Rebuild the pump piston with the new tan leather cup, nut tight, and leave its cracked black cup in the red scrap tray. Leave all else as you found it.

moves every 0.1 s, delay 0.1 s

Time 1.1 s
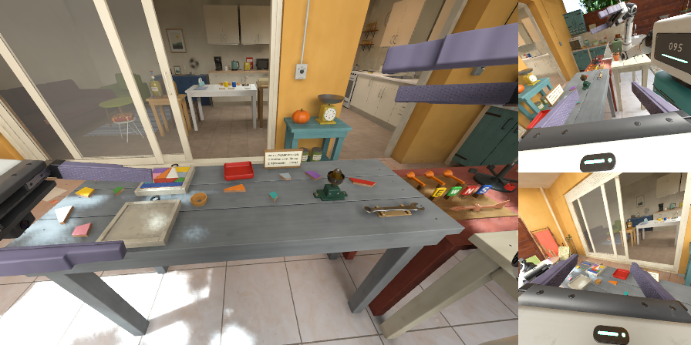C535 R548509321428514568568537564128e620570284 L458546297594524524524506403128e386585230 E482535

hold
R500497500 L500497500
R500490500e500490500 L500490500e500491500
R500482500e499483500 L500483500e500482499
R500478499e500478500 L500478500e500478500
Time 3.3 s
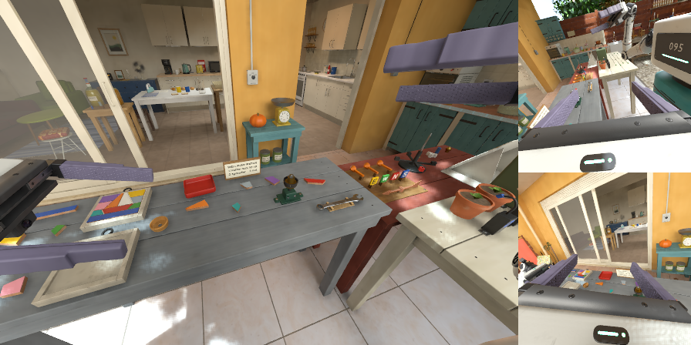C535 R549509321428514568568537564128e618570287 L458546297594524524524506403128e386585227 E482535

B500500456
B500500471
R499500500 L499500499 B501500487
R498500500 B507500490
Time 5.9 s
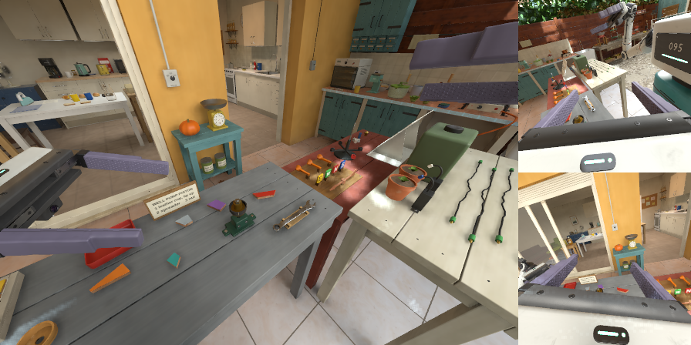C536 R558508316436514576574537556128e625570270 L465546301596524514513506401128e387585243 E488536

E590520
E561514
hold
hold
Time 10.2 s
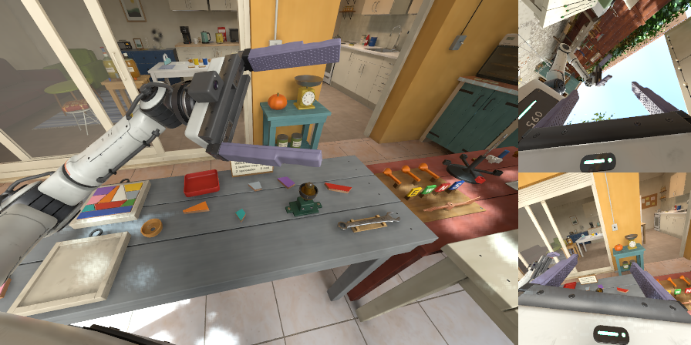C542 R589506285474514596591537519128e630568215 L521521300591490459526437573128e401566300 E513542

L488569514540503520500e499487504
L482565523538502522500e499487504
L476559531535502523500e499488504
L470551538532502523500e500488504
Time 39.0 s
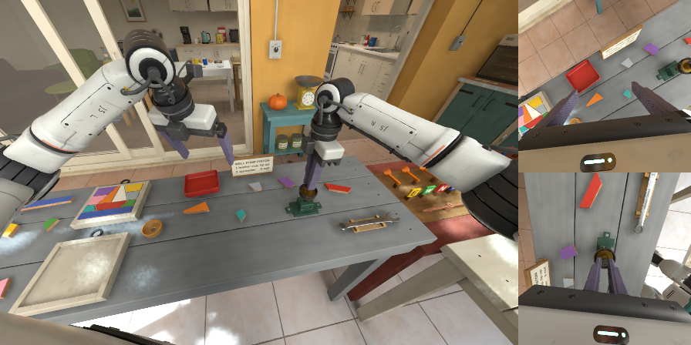C542 R540598346500600500526500404016e584543286 L464576351507594533598500479128e399550304 E513542

R500500501500448500500
R500500502501448500500
R500500502501447500500
R499500503501447500500
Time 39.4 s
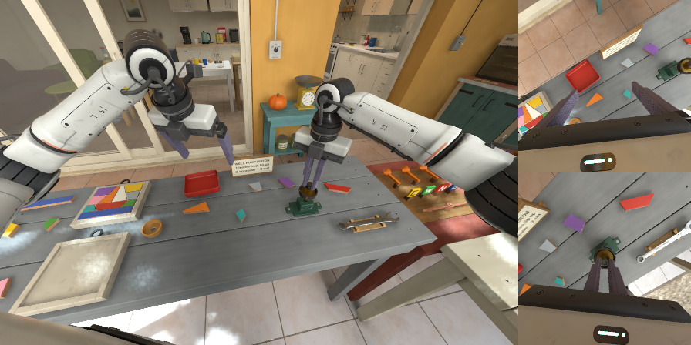C542 R540598345500600499588500452016e584542286 L464576351507594533598500479128e399550304 E513542

R499500503500448501500
R498500503500448501500
R498500503501448501500
R497500503501447501500
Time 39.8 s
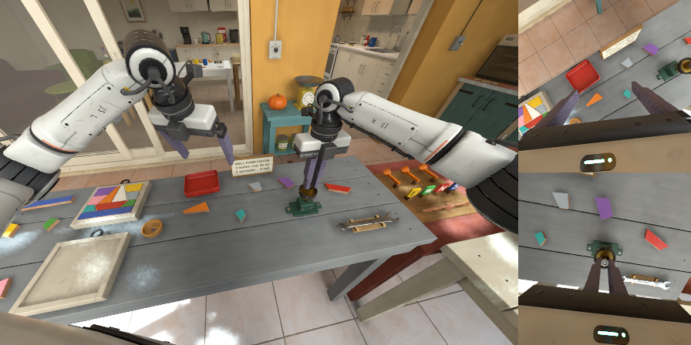C542 R540598345501600499595500530016e583540286 L464576351507594533598500479128e399550304 E513542

R497500503501447501500
R496500503501448502500
R496500502500448501500
R496500502500447501500
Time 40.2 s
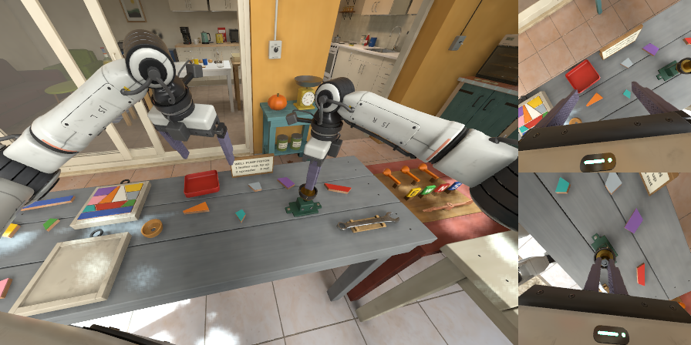C542 R541598346501600499545500589016e584539286 L464576351507594533598500479128e399550304 E513542

R495500501500447502500
R495500501500447502500
R495500501500447501500
R495500500500448501500
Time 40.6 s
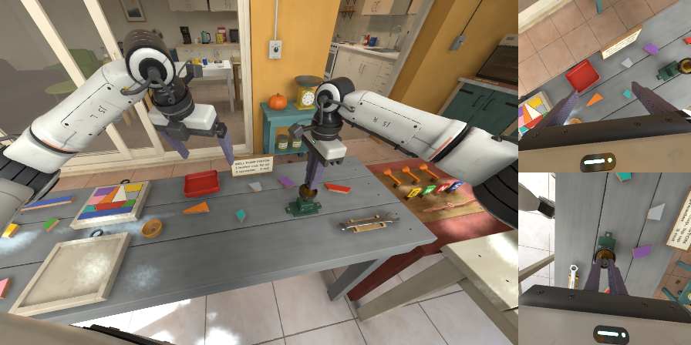C542 R541598346501600500476500597016e584539286 L464576351507594533598500479128e399550304 E513542

R495500500499448501500
R496500499499447501500
R496500499499447501500
R496500498499447501500
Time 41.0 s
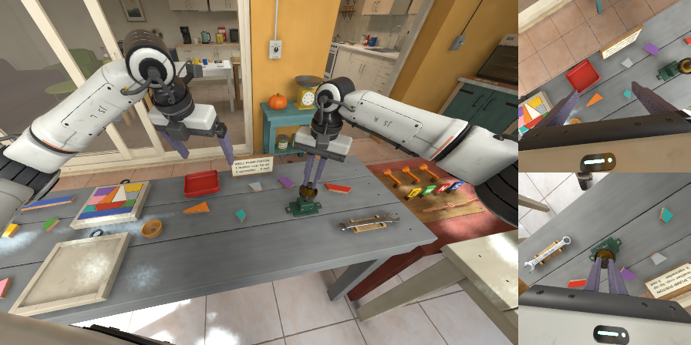C542 R540598346501600501409501541016e584538286 L464576351507594533598500479128e399550304 E513542

R497500498499447501500
R497500498499451500511
R498500498499470500500
R498500498499490501500
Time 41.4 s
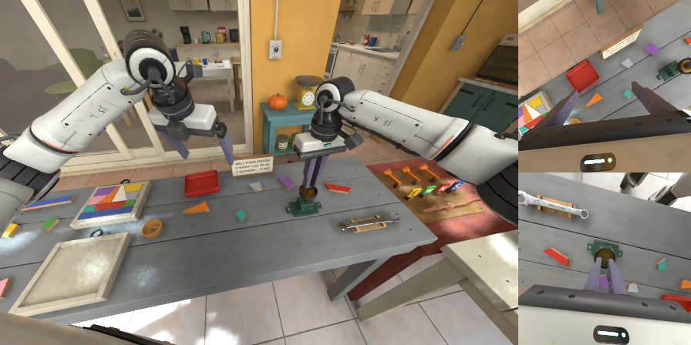C542 R540598346501600501405501469016e584538286 L464576351507594533598500479128e399550304 E513542

hold
hold
hold
R500501500500504500500
R500500500500522500500
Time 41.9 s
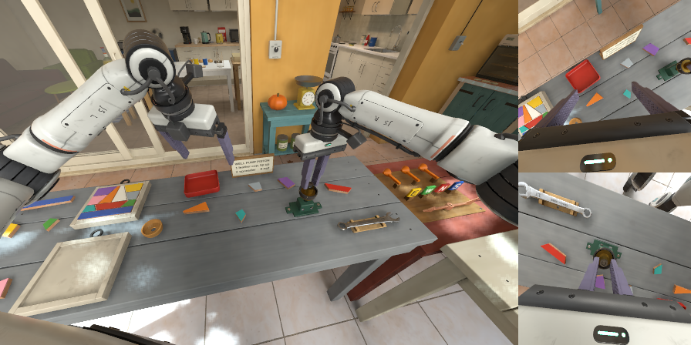C542 R540598346500600500406500465027e584538286 L464576351507594533598500479128e399550304 E513542

R500500500500542500500
R500500500500551500500
R500500500500552500500
R500500500500552500500e498505502
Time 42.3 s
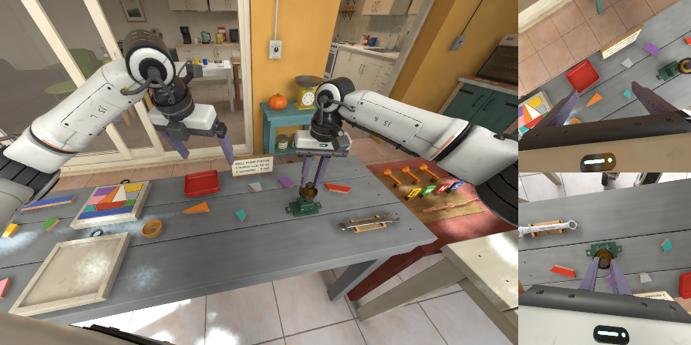C542 R540598346500600500402500518027e585538286 L464576351507594533598500479128e399550304 E513542

R500500500500552500500
R500500500500552500500
R500499500500552500500
R500500500500553500500
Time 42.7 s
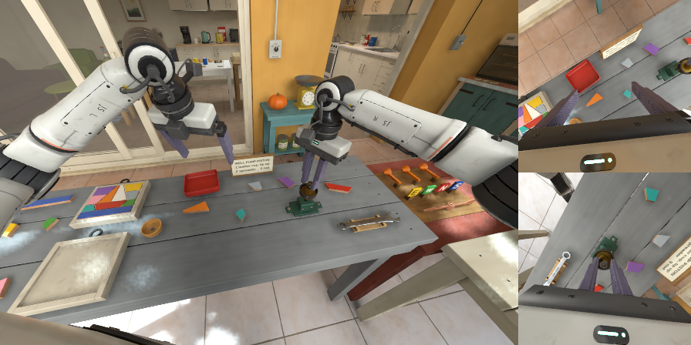C542 R540597346500600500445500583027e584539286 L464575351507594533598500479128e399549304 E513542

R500501500500553500500
R500500500500552500500
R500500500500552500500
R500500500500552500500
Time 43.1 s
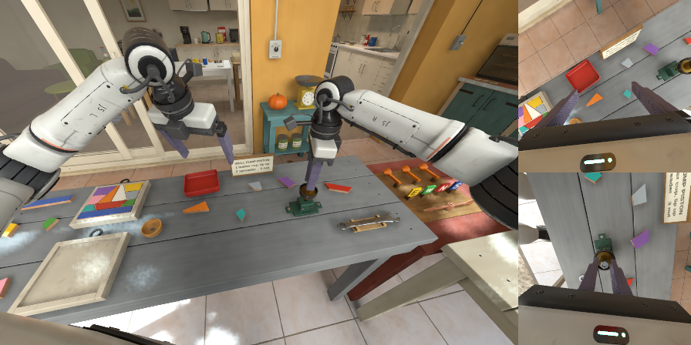C542 R540597346500600500522500597027e584539286 L464575351507594533598500479128e399549304 E513542

R500500500500552500500
R500500500500552500500
R500500500500552500500
R500500500500552500500
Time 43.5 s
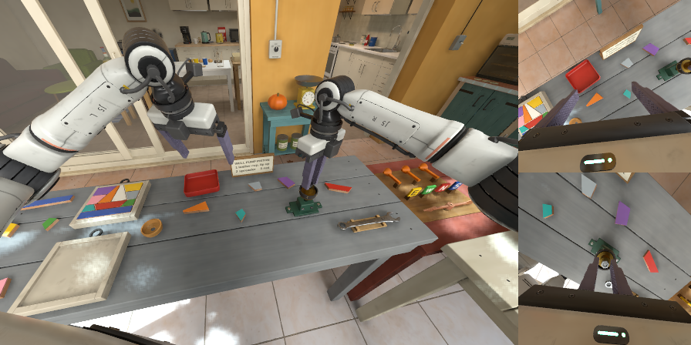C542 R540597346500600499586500552027e584539286 L464575351507594533598500479128e399549304 E513542

R500500500500552500500
R500500500500552500500
R500500500500553500500
R500501500500553499500
